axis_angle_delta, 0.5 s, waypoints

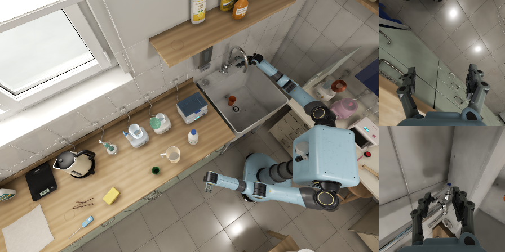R 565 -783 419, 59 -40 -70, -57 41 -72, 49. L 610 242 341, -5 0 -100, 0 100 0, 104. Camera 721 399 1747, 8 -36 -93, -98 -21 0

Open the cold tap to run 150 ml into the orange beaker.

right position: -0.4 0.3 0.5; rotation: 0.63 0.59 0.51 0.9; gripper: 4.6
left position: 0.0 -0.1 0.0; rotation: 0.20 -0.97 -0.11 0.3
